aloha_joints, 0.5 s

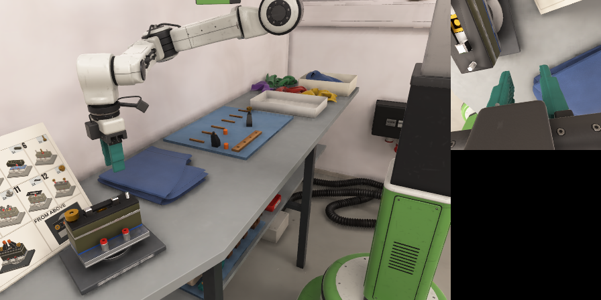R joints -14 77 -95 110 76 -89 54, 573 452 1032, 0 1 -100, 94 -35 0, 36. Torso joints 551. Base. Camera -35 934 1397, 47 -78 -42, -86 -50 -3
[-0.239, 1.351, -1.661, 1.913, 1.331, -1.556, 0.947, 0.38, 0.551, 0.000, 0.000, 0.000]

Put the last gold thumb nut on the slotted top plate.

[0.117, 1.344, -1.759, 2.233, 1.282, -1.564, 0.922, 0.45, 0.550, 0.000, 0.000, 0.000]
